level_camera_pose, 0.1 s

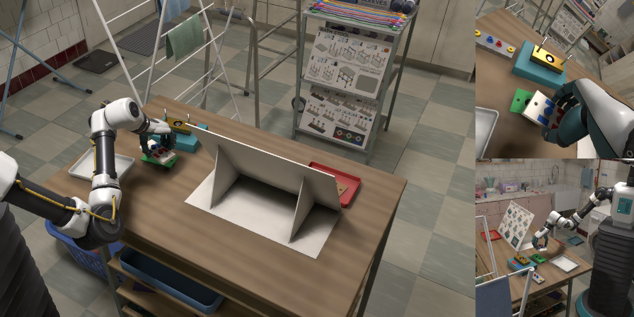R -256 904 1103, 0 100 -1, 62 1 79, 48, tips 15 15 124, 21 78 125, 4 78 126, -13 76 122, -28 75 109. Base. Camera 993, 0 65 76, 100 1 0
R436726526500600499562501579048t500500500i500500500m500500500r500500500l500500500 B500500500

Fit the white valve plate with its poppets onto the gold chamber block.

R441719539500600500552500585032t500516498i500492499m500494499r500499500
